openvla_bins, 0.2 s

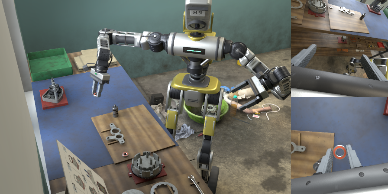R -256 -20 1708, -23 92 32, -65 -39 65, 34. L 416 8 1473, -81 49 32, -11 -66 75, 110. Base. Camera 1864, -2 -85 -53

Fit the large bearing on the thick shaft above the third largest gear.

96 116 145 128 136 132 1 128 128 128 128 128 128 255 128 128 128
